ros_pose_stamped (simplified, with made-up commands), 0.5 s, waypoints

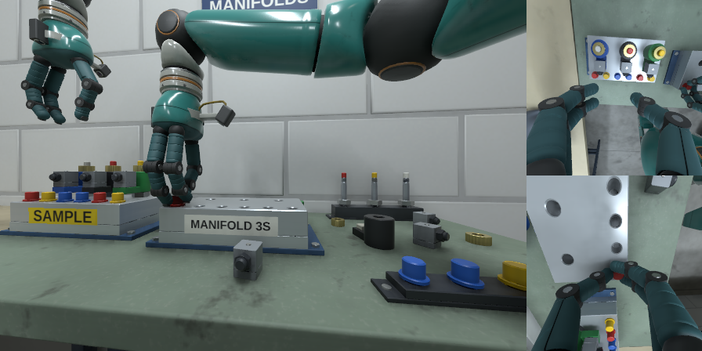R 437 162 75, -1 1 -100, -100 0 1, 0, tips 0 -8 144, 12 2 143, -12 14 147. L 463 398 218, 1 -1 -100, 0 -100 1, 44, tips 0 32 146, 12 -30 147, -12 -30 147. Base. Head 6 0. Camera 183 10 104, 99 10 0, 10 -99 0
right_pose: {position: {x: 0.4367, y: 0.1623, z: 0.0753}, orientation: {x: -0.706, y: 0.708, z: 0.006, w: 0.000}}
right_gripper: {position: 0.0000}
right_thumb: {thumb_x: 0.0000, thumb_y: -0.0085, thumb_z: 0.1439}
right_index: {index_x: 0.0115, index_y: 0.0024, index_z: 0.1434}
right_middle: {middle_x: -0.0115, middle_y: 0.0145, middle_z: 0.1474}
left_pose: {position: {x: 0.4629, y: 0.3975, z: 0.2177}, orientation: {x: 1.000, y: 0.000, z: 0.003, w: 0.003}}
left_gripper: {position: 0.0444}
left_thumb: {thumb_x: 0.0000, thumb_y: 0.0317, thumb_z: 0.1457}
left_index: {index_x: 0.0115, index_y: -0.0298, index_z: 0.1468}
left_middle: {middle_x: -0.0115, middle_y: -0.0298, middle_z: 0.1468}
base: {forward: 0.0000, left: 0.0000, turn_left: 0.000}
head: {pan: 0.103, tilt: 0.002}

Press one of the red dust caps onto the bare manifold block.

right_pose: {position: {x: 0.4374, y: 0.1608, z: 0.0778}, orientation: {x: -0.705, y: 0.709, z: 0.004, w: 0.004}}
right_gripper: {position: 0.0089}
right_thumb: {thumb_x: 0.0000, thumb_y: -0.0138, thumb_z: 0.1439}
right_index: {index_x: 0.0115, index_y: 0.0071, index_z: 0.1431}
right_middle: {middle_x: -0.0115, middle_y: 0.0197, middle_z: 0.1468}
left_pose: {position: {x: 0.4632, y: 0.3971, z: 0.2169}, orientation: {x: 1.000, y: 0.000, z: 0.000, w: 0.000}}
left_gripper: {position: 0.0448}
left_thumb: {thumb_x: 0.0000, thumb_y: 0.0320, thumb_z: 0.1460}
left_index: {index_x: 0.0115, index_y: -0.0295, index_z: 0.1460}
left_middle: {middle_x: -0.0115, middle_y: -0.0295, middle_z: 0.1460}
base: {forward: -0.0007, left: -0.0004, turn_left: 0.000}
head: {pan: 0.103, tilt: 0.000}
